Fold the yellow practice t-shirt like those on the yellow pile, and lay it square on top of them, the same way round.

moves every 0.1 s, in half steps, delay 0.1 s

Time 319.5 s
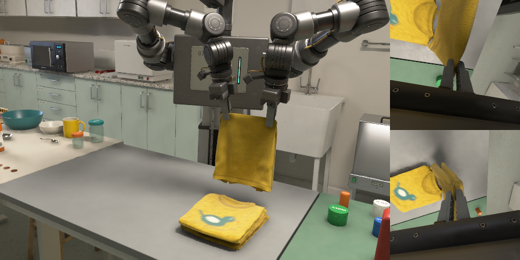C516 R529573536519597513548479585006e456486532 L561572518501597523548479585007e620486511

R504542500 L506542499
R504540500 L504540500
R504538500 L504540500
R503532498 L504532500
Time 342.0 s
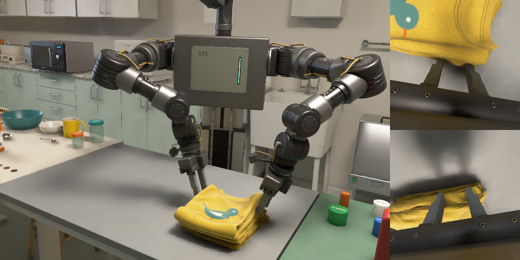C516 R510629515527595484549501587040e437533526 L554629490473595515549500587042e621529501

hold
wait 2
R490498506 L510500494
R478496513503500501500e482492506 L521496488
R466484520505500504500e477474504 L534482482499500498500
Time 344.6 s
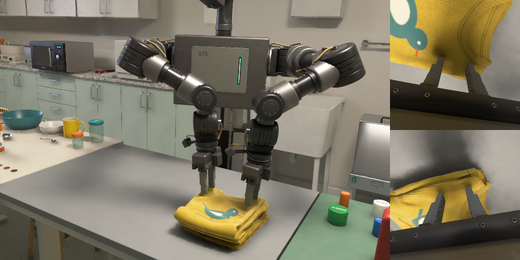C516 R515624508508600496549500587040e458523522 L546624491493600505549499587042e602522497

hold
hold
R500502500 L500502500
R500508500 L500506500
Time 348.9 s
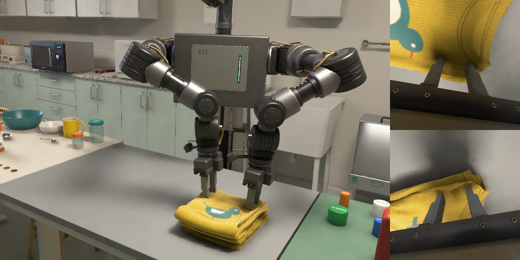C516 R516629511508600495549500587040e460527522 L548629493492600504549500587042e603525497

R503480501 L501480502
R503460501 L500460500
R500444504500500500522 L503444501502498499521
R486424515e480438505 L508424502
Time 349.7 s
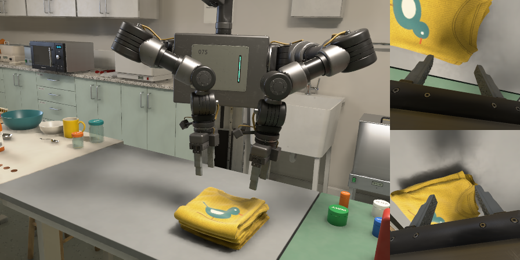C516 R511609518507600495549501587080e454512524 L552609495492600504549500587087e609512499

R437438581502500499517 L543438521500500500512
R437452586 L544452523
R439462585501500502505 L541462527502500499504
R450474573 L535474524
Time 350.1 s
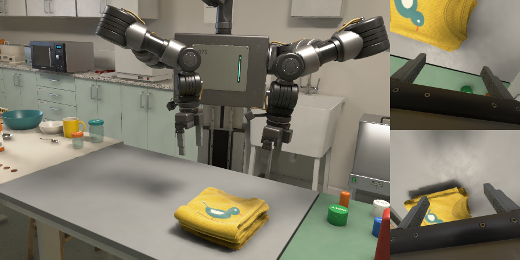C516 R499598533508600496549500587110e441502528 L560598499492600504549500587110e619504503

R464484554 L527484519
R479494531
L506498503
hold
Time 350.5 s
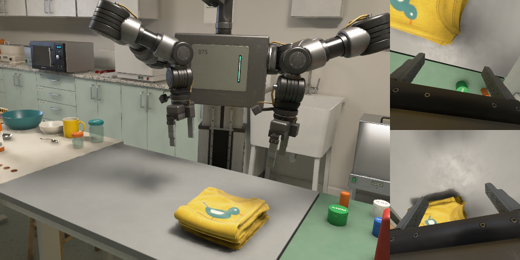C516 R493595542507600496549500587110e435498531 L564595502492600504549500587110e625501506

R500500500
hold
hold
hold
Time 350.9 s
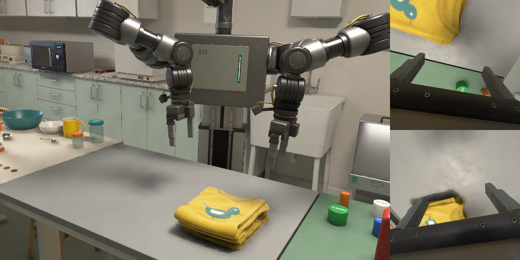C516 R492595542507600496549500587110e435498531 L564595502493600505549500587110e625501506

hold
hold
hold
hold
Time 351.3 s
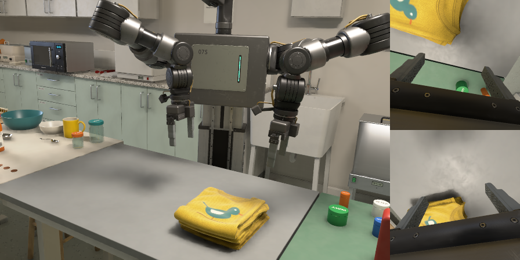C516 R492595542507600496549500587110e435498531 L564595502493600505549499587110e625501506

hold
hold
hold
hold
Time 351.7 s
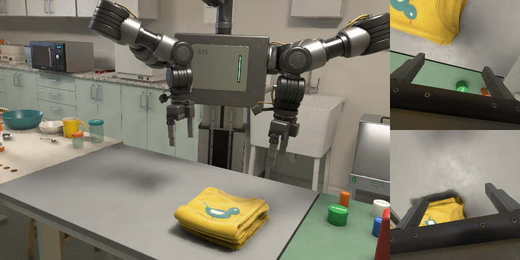C516 R493595542507600496549500587110e435498531 L564595502493600505549499587110e625501506

done
